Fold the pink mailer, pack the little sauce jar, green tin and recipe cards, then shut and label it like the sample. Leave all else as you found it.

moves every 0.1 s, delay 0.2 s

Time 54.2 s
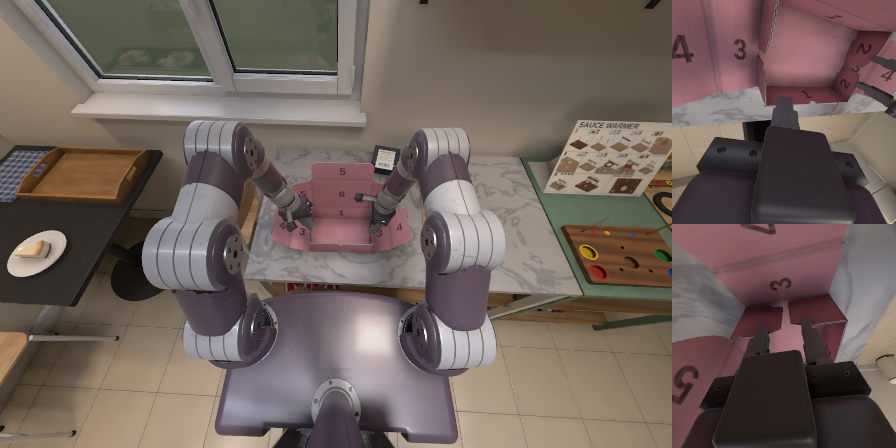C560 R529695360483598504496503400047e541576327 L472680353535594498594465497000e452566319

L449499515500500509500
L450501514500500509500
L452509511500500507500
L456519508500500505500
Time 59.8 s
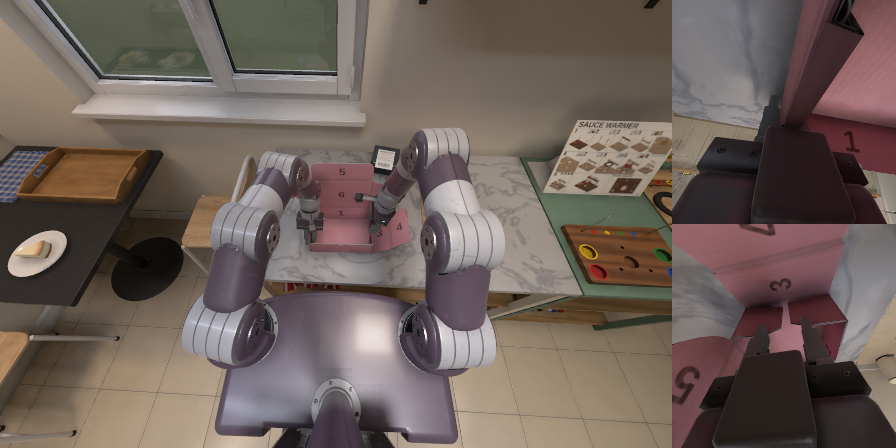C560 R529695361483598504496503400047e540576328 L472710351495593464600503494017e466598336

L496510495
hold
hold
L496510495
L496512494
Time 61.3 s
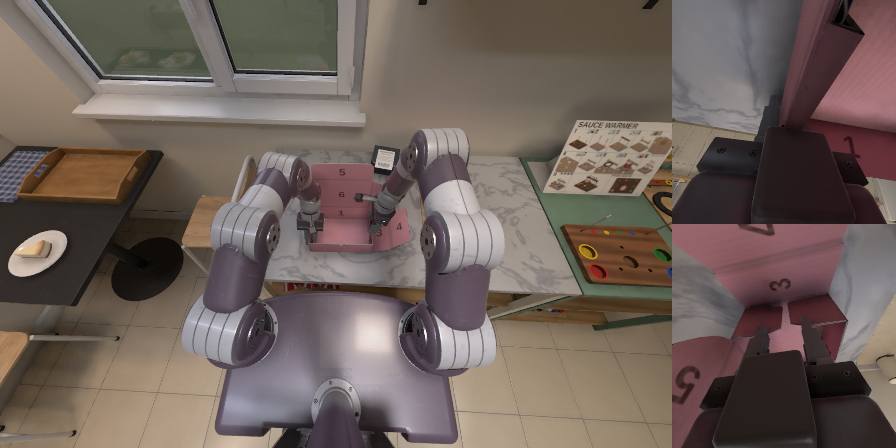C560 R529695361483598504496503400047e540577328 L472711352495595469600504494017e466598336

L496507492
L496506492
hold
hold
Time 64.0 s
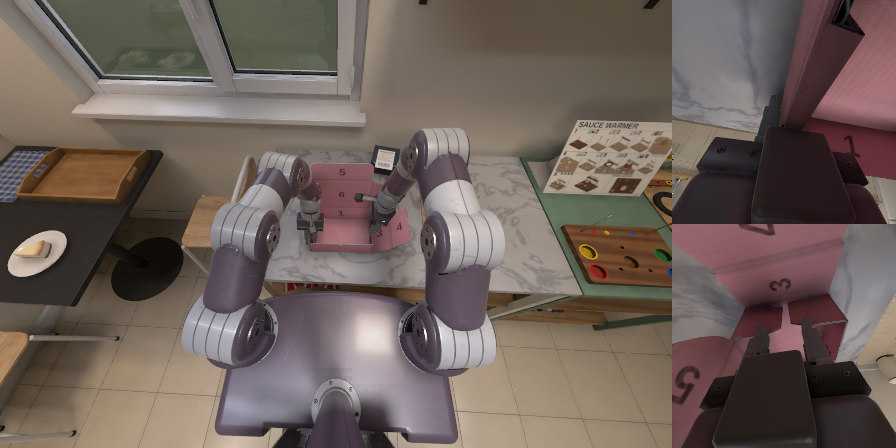C560 R529695361483598504496503400047e540577328 L472711351494594467600504494017e466598336

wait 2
L496514493
L496515493
L496515493
hold
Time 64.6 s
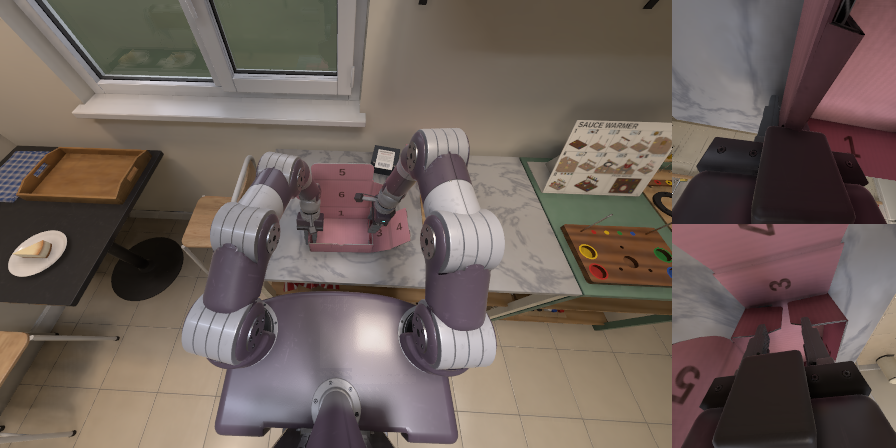C560 R529695361483598504496503400047e540577328 L472711352495595468600504494017e466598336

hold
L496510492492501502505
L496505492492501502490
L496502492
L496499492
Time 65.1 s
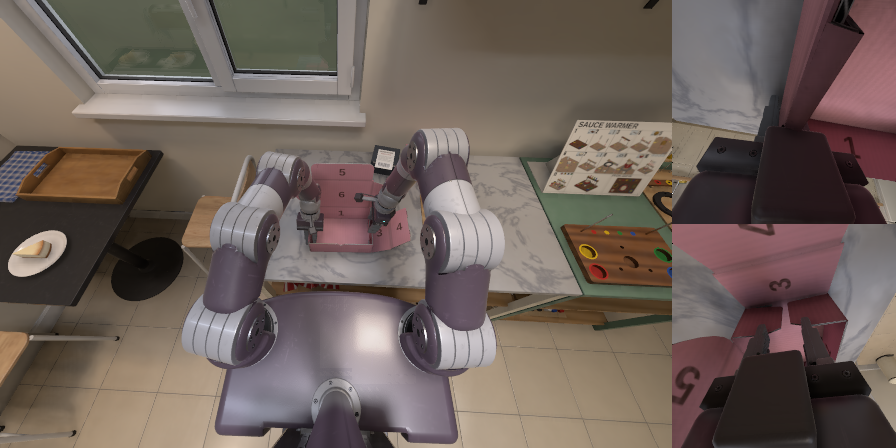C560 R529695361483598504496503400047e540577328 L472711352495595469600503494016e466598336

hold
hold
R499506499
L496500494
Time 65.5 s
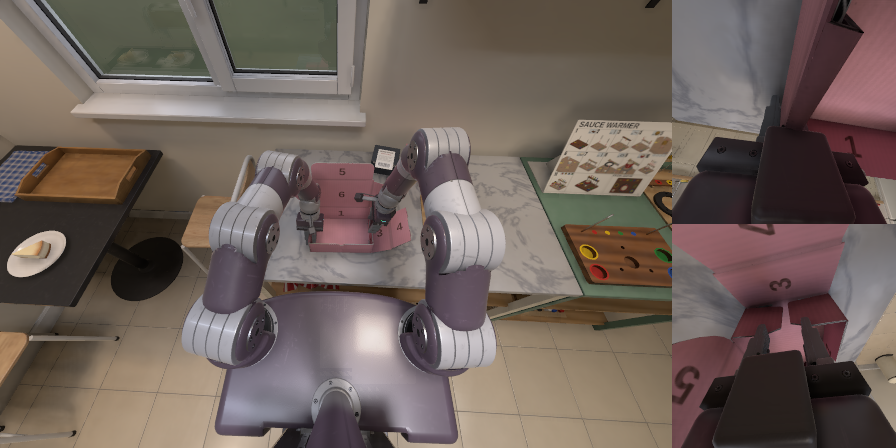C560 R529695360483598504496503400047e540576327 L472711350495595468600503494014e466597335

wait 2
L496504494494500502507
L496508494
L496509494
L496511494
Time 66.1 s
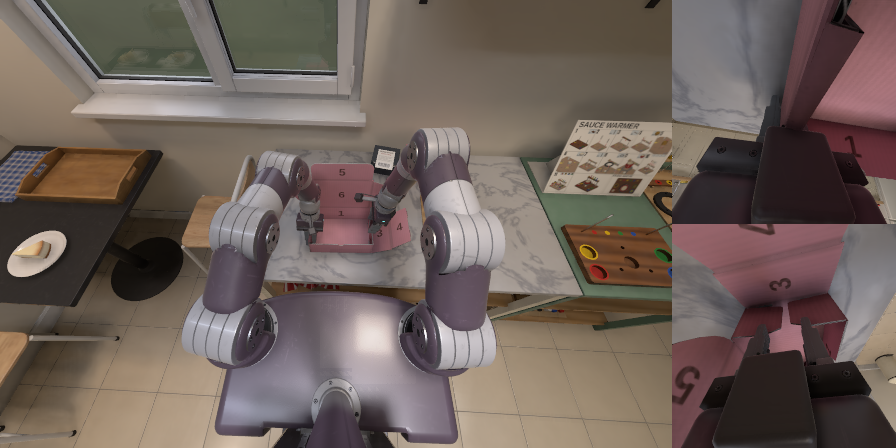C560 R529695360483598504496503400047e540576327 L472711351495595469600503494014e466597335

L496513494
L496514494
L496513494493500502507
hold
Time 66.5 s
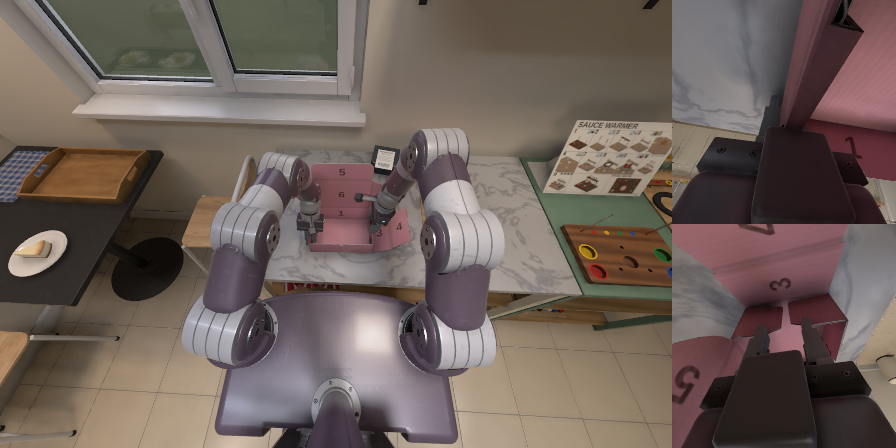C560 R529695361483598504496504400047e540577328 L472711352495595469600504494015e466598336

hold
hold
hold
L497513493492500501510
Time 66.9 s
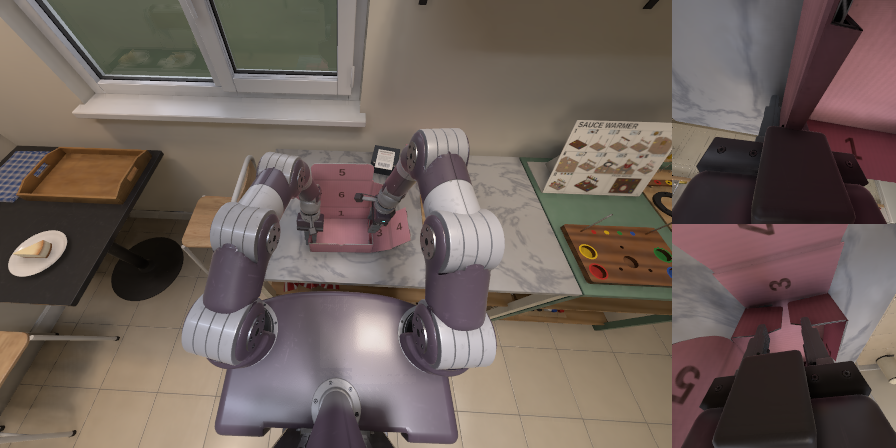C560 R529695361483598504496504400047e540577328 L472711352494595470600504494015e466598336

L497512493492500501505
hold
hold
R500498500499499500497 L497510493
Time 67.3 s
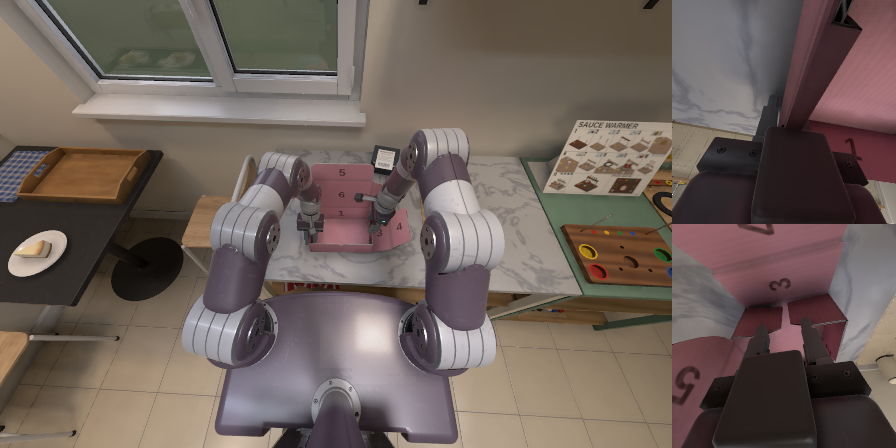C560 R529695361483598504496503400047e540577328 L472712352494595470600504494020e466598336

R502486499 L497508493
R508474500500494500483 L497507493
R517468500501486500500
R524473500502478499492
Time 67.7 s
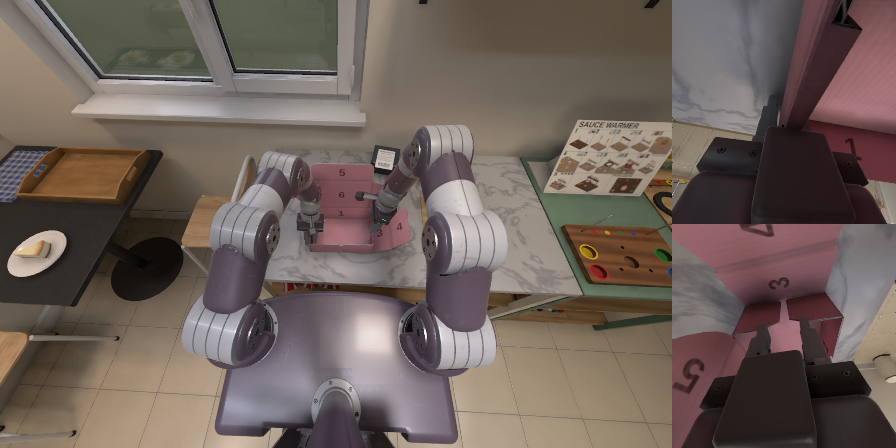C560 R530691360482598503498502400030e541574327 L472711351494595469600504494020e466597335

R528484500503473499500
R529492500504470500491
R529495500505470500500
R528495500505470500496
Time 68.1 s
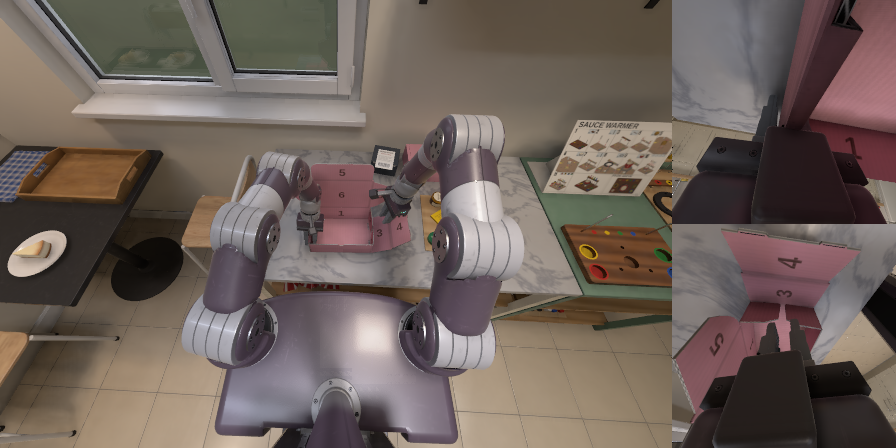C560 R541681359483598501532506405010e547567322 L472711351494595468600505494020e466598336

R528496500505470499500
R528499500506470499495
R526504499506470500500
R525510499505470500500
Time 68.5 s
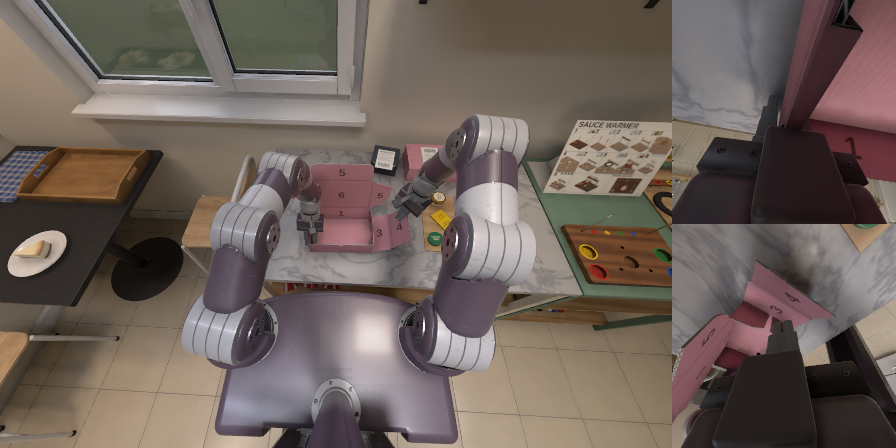C560 R554679359482598501571513430000e555566320 L472711351494595468600505494020e466598336

R525515500505470499500
R523519500505471499500
R520522499505471499500
R511523499504478499500
